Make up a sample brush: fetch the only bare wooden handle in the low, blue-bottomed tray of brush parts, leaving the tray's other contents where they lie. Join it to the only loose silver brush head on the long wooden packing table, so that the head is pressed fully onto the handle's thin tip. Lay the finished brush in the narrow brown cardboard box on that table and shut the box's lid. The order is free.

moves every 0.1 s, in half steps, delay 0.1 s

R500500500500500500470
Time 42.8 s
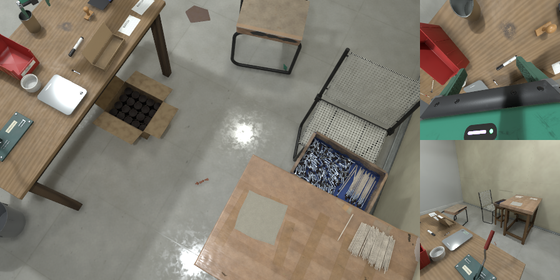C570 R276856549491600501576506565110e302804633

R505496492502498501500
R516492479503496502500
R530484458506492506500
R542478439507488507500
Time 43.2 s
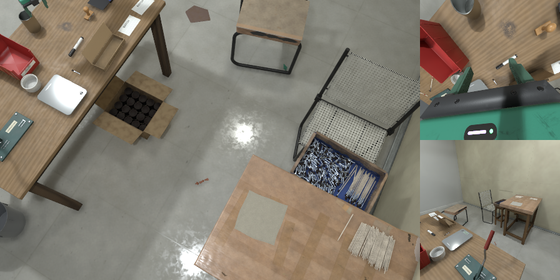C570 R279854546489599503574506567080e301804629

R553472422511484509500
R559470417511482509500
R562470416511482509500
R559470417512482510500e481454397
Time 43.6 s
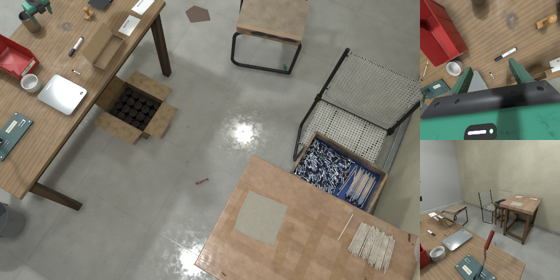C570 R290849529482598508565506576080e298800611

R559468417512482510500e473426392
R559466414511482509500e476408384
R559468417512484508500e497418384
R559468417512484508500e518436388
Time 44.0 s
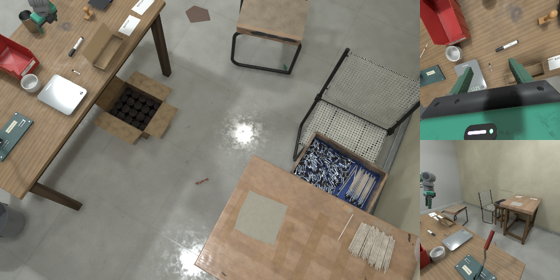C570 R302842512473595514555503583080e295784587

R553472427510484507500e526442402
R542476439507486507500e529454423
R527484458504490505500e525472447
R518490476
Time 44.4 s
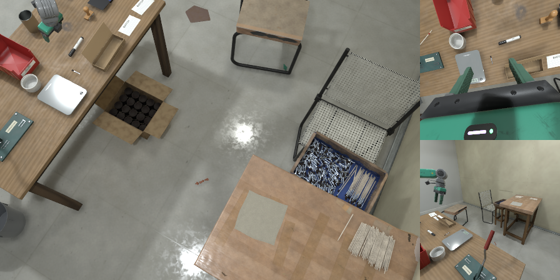C570 R311837500467593517547500588080e301774570

R508496488502498501500
hold
hold
hold
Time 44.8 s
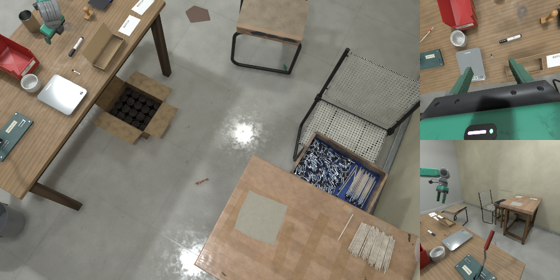C570 R312837498466593518546500589080e302774568

hold
hold
R500502500
R500510500e499508502
R500520500e499520502
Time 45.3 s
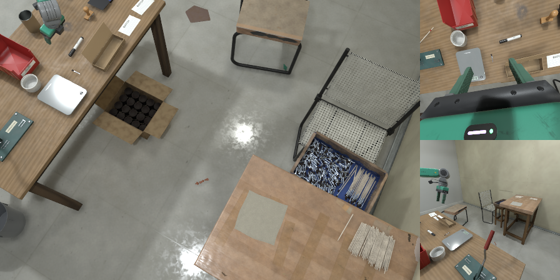C570 R312837498467593517546500589080e302774569

R501530503e499530502
R500538500e499538502
R500546500e500544500
R500556500e502550501
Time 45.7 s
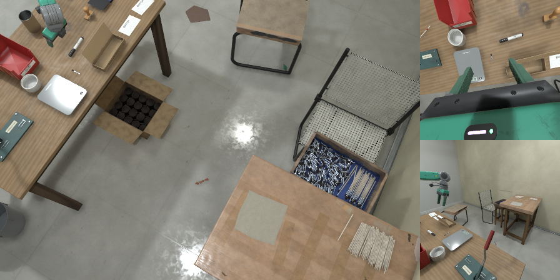C570 R312846498467593517546500589080e302782569

R500550500e501548503
R500548500e500546500
R500546500e499546502
R500544500e499546502
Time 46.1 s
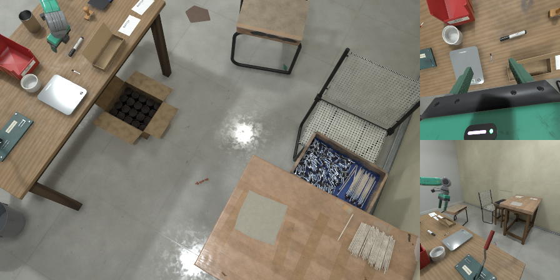C570 R312856498467593517546500589080e302792569

R500546500e499548502
R500548500e499548502
R500550500e499548502
R500548500e500548500
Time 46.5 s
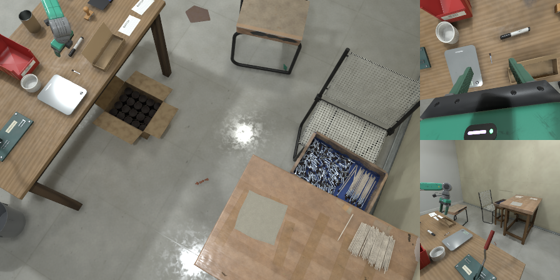C570 R312865498467593517546500589080e302801569

R500548500e500548500
R502548501e499548502
R500546500e499548502
R500546500e499548502
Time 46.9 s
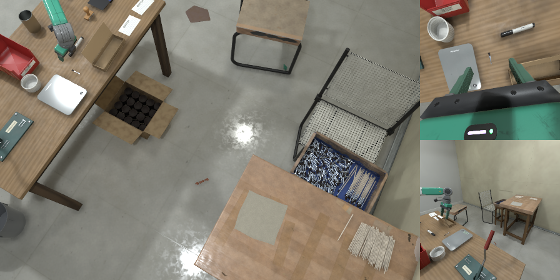C570 R312875498467593517546500589080e302811569

R500548500e500548500
R500548500e500548500
R500548500e500548500
R500548500e500548500
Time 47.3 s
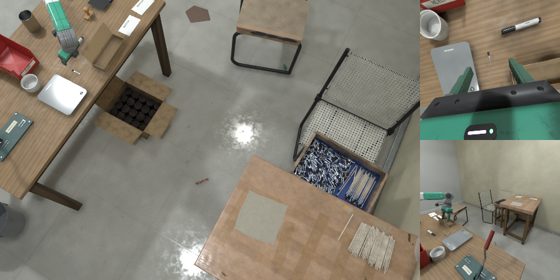C570 R312885498467593517546500589080e302821569

R500548500e500548500
R500548500e500548500
R500546500e499548502
R500540500e497544501
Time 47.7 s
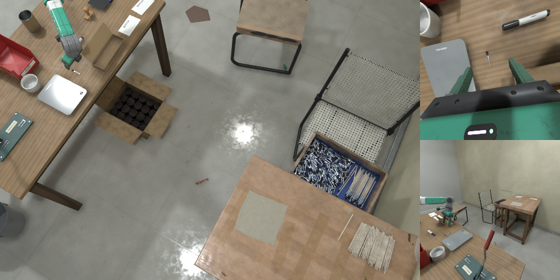C570 R312895498467593517546500589080e302831569

R500530500e497538501
R500520500e497524501
Re500510500
R499504497
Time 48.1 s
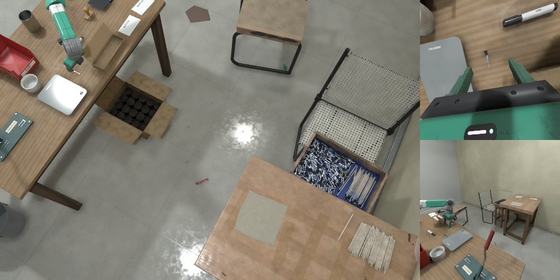C570 R312899498467593517546500589080e302836569

hold
hold
hold
R492520497498500499460
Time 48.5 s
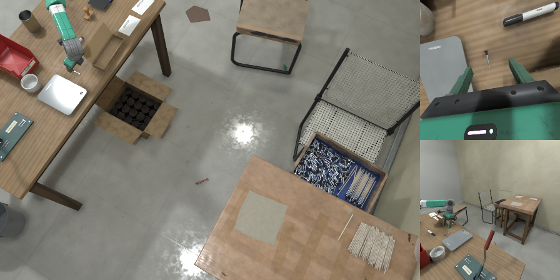C570 R312899498467593517546500589080e302836569

R485540490498502499460
R486560493500502500460
R493568496500500500476
R498560499
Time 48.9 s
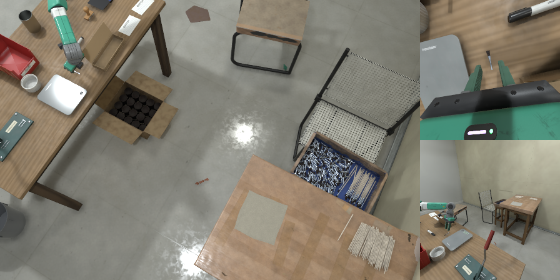C570 R310910497467593518547500588022e305840568

R500544500
R499528497
R500522500
R500512500
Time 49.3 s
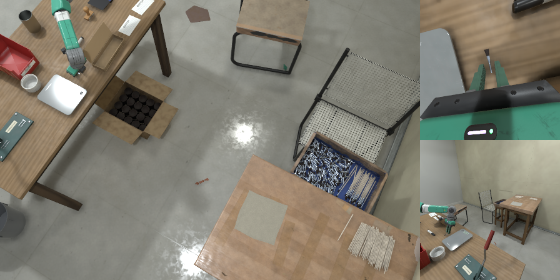C570 R310917497467593517547500589022e307843568

hold
hold
R500502500
R500502500500500500478
R500500500
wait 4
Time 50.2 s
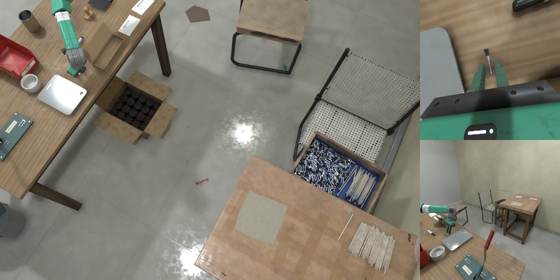C570 R310917496467593517547500589004e307843568

hold
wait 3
R488486500500496500500
R478472497500488500500
R468474498501476498500e474478514
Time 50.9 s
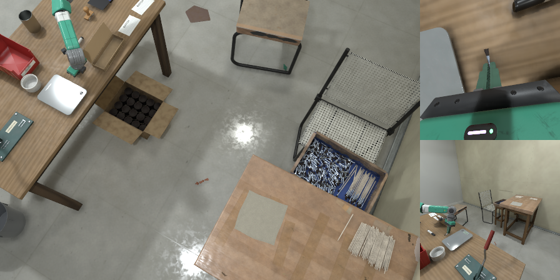C570 R309915496467593517545500589004e305842569

R468488501501468498500e472482520
R472494503501462498500e471484526
R478498505500460500500e473488527
R482498502498460499500
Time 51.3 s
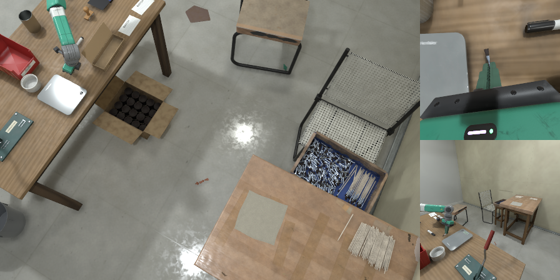C570 R303912497465593509523499597004e299839573

R485500505499460497500
R488500504501460498500
R489502502501460498500
R491502503499460497500
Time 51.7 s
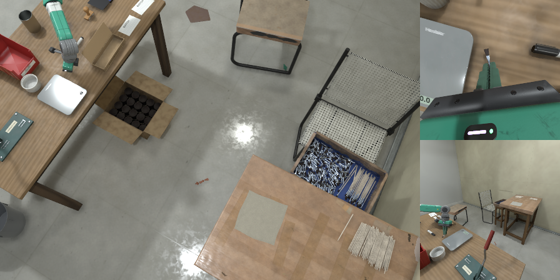C570 R300912497464593499495499600004e295837579

R491500503498462499500
R492500505498462499500
R493502503501460498500
R492502505501460498500e481484526
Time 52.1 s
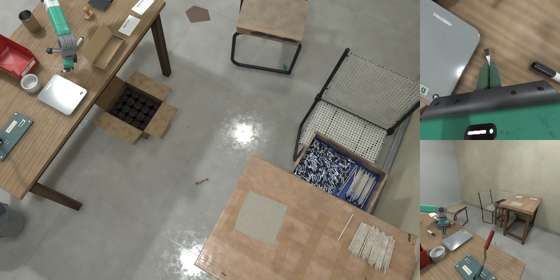C570 R298912498467594489467499595004e291835585

R494500506501460498500e481482526
R494500506499460497500e481482526
R494502506499460497500e483490530
R492502505498460499500e485490526
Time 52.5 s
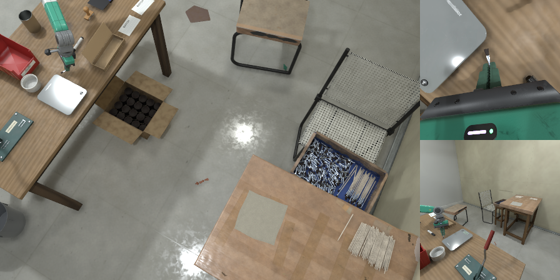C570 R297912499472594481442499581004e287832590

R495502504500460500500
R495502504501462498500
R493504503499464497500
R493510500499468497500
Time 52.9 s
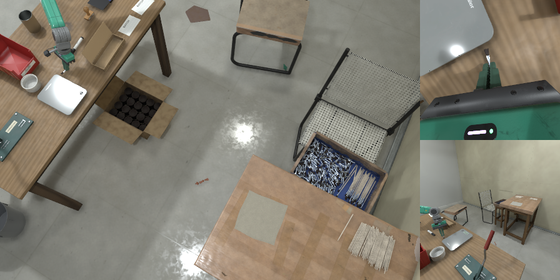C570 R295913500480594473420500560004e284830594

R493516496500476500500
R490516489500486500500
R489516483
R489510481
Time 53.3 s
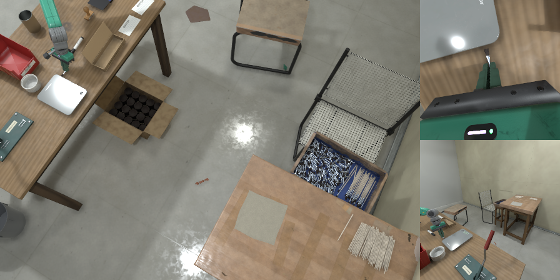C570 R294916498484594471413500550004e285831594

R490504482
R493500488
hold
hold
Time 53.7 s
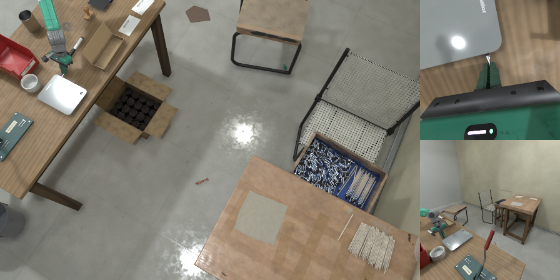C570 R292917495484594471413500550004e286831592

hold
R500500500500500500514
hold
hold
hold
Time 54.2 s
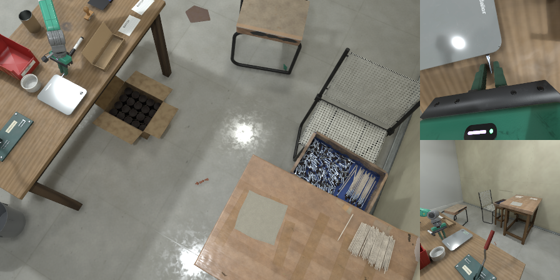C570 R292917495484594471413500550018e286831592

R502490501
R502470504
R505446508500500500540
R506430513500500500540
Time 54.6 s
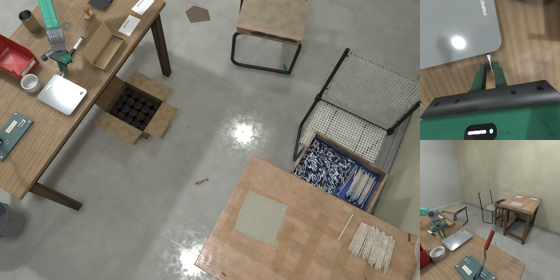C570 R293911496484594471413500550030e284828593

R510420518500500500536
R515412524e480446523
R519406529
R520404535
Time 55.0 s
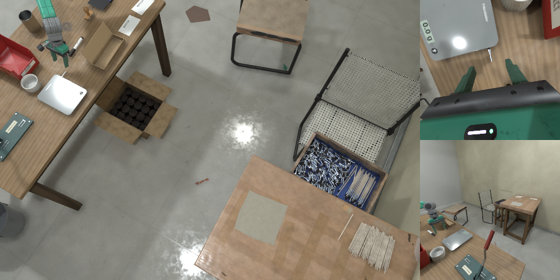C570 R295893501483594471413500550066e280818599

R525412542500496500500
R534422551499494502500
R545436563496492502500
R553452573494488501500
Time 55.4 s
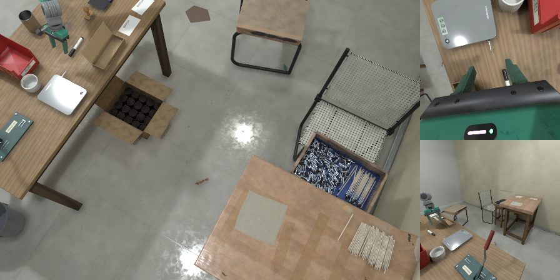C570 R302877511483593468412500547066e277809608

R553466575493486503500e492476564
R551476572493486503500
R546484558494488501500
R534490543497492501500
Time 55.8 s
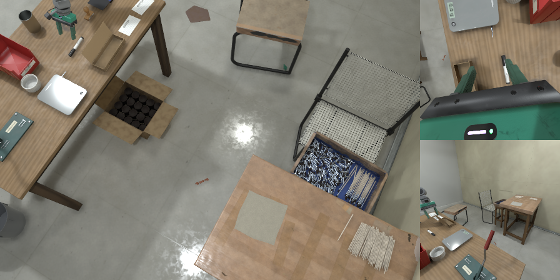C570 R312871525484591462408500538066e276806620

R521494526497496501500
hold
hold
hold
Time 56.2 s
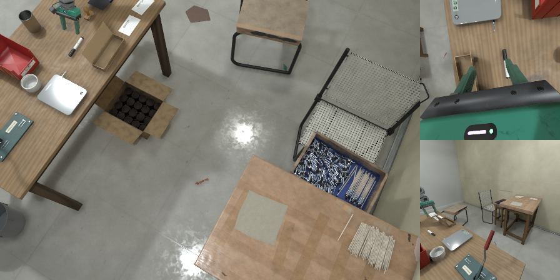C570 R315870529485591461407500537066e276806623

hold
hold
B500501500
B500505500
B500511500
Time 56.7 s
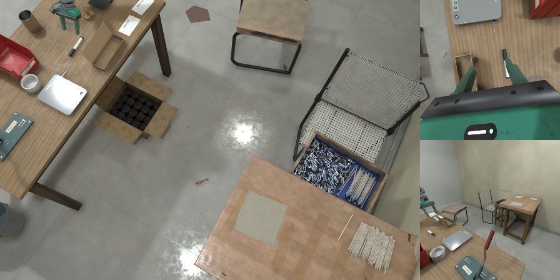C570 R315870528485591461407500537066e276806623

B500518500
B500524500
B500530500
B500535500
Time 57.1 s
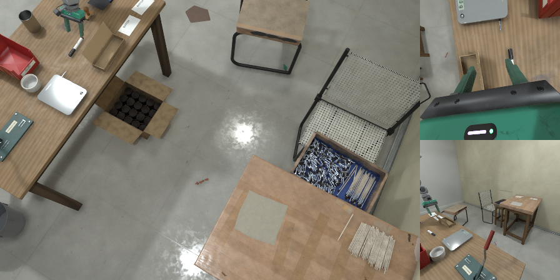C570 R323870524485591461407500537066e284806618

B500541500
B500546500
B500551500
B500555500
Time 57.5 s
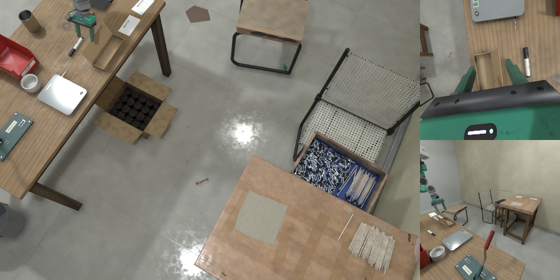C570 R339870515485591461407500537066e301806609

B500559500
B500563500
B500566500
B500569500
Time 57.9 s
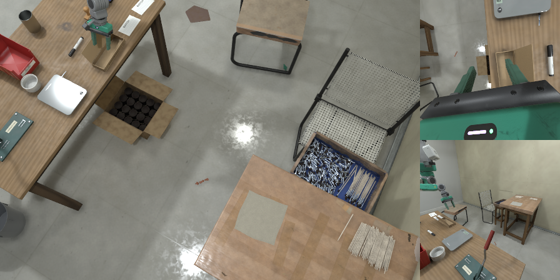C570 R362870503485591461407500537066e323806597

B500572500
B500575500
B500576500
B500577500
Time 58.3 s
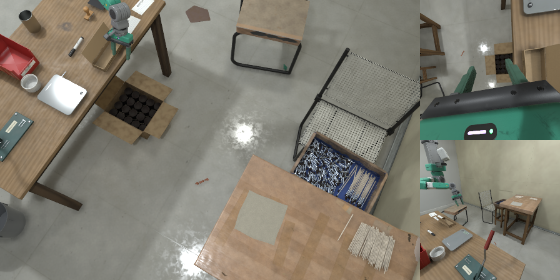C570 R389870488485591461407500537066e350806582

B500577500
B500578500
B500578500
B500576500
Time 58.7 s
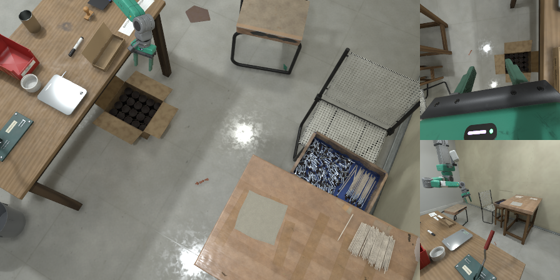C570 R417870472485591461407500537066e378806567

B500576500
B500574500
B500571500
B500569500
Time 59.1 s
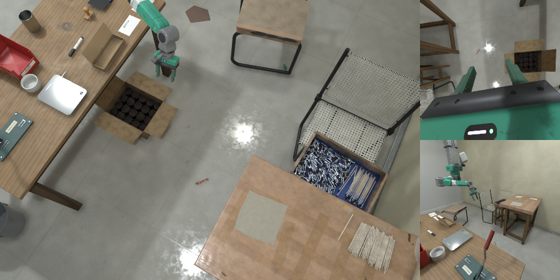C570 R444870457485591461407500537066e405806552

B500565500
B500562500
B500557500
B500553500
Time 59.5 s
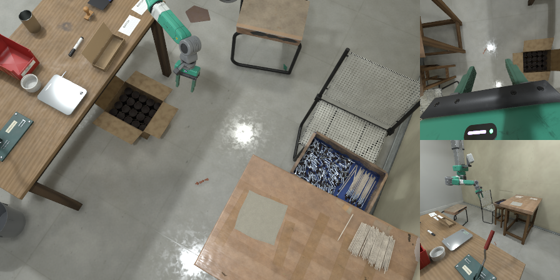C570 R467870445485591461407500537066e428806539

B500548500
B500544500
B500538500
B500533500
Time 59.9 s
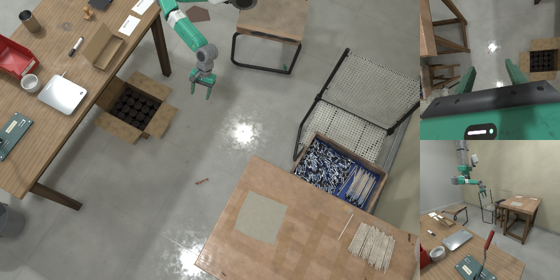C570 R483870436485591461407500537066e444806530

B500527500
B500521500
B500515500
B500509500
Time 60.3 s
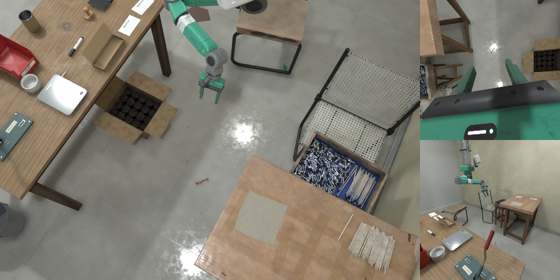C570 R491870431485591461407500537066e452806526

B500504500
B500504500
B500509500
B500516500
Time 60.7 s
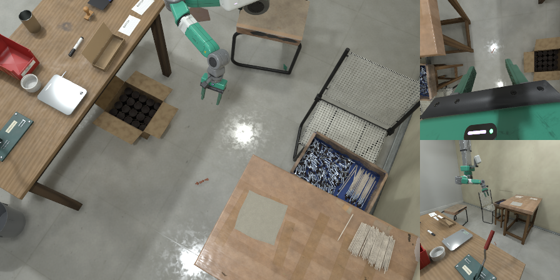C570 R493870430485591461407500537066e454806525

B500522500
B500528500
B500534500
B500539500
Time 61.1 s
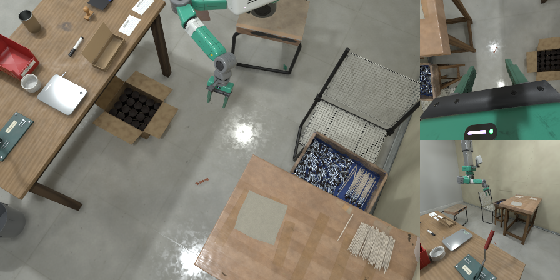C570 R502870425485591461407500537066e464806519

B500544500
B500548499
B500553499
B500558499
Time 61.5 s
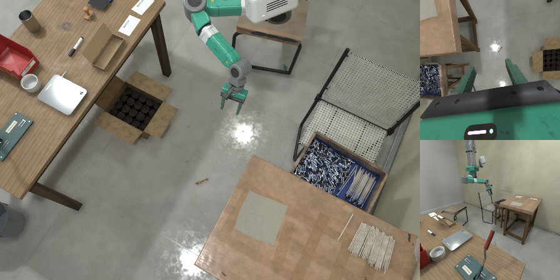C570 R520870416485591461407500537066e481806510

B500561500
B500565500
B500568500
B500571499
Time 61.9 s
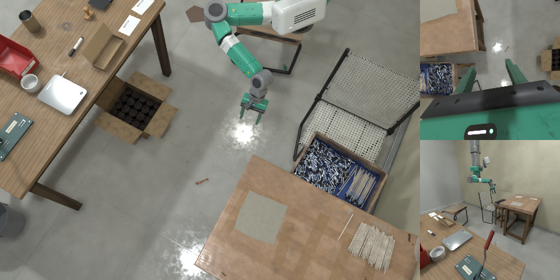C570 R543870403485591461407500537066e504806497

B500573499
B500575499
B500577499
B499578499
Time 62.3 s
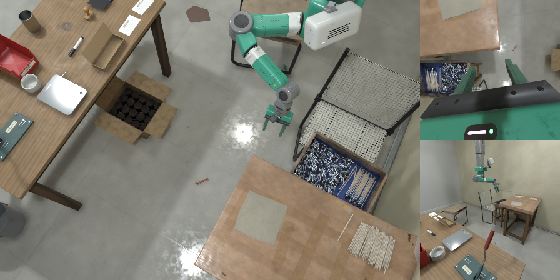C570 R573870386485591461407500537066e531806482

B499578499
B500577500
B500576500
B499575499
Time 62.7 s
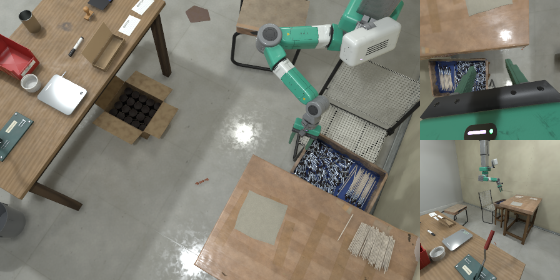C570 R598870372484591461407500537066e560806467

B499574499
B500572499
B500570500
B499567500
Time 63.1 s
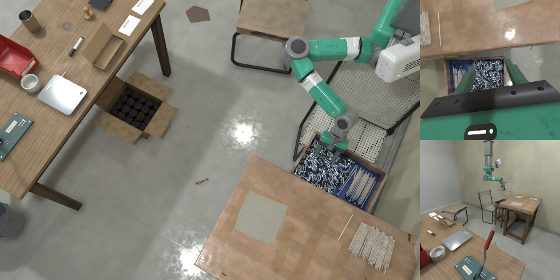C570 R624870358484591461407500538066e586806453

B499563499
B500561499
B500556499
B499552500
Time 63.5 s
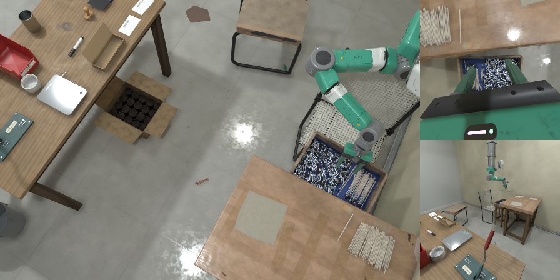C570 R646870345484591461407500538066e608806441

B499546500
B500541500
B500536499
B500531499
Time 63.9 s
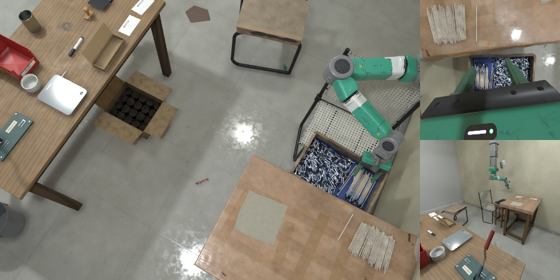C570 R662870337484591461407500538066e624806432

B500525500
B499519500
B499511500
hold
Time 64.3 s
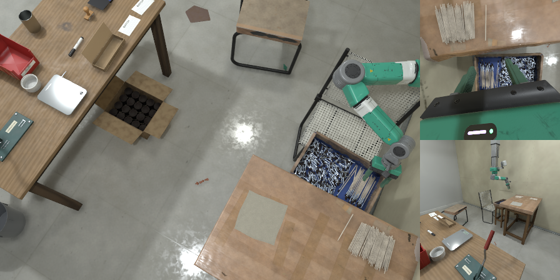C570 R669870333484591461408500538066e631806428

hold
hold
hold
hold
